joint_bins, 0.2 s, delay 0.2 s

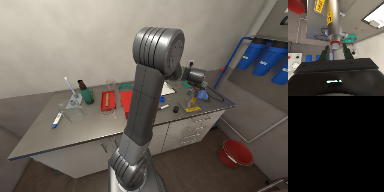R joints 55 28 84 -3 21 3, 365 -567 209, 40 -61 -69, 84 55 0, 44. Torso joints 459. Base. Camera -88 -26 610, 74 -21 -64, -28 -96 0

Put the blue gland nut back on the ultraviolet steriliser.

125 122 118 133 155 108 102 128 128 128 128
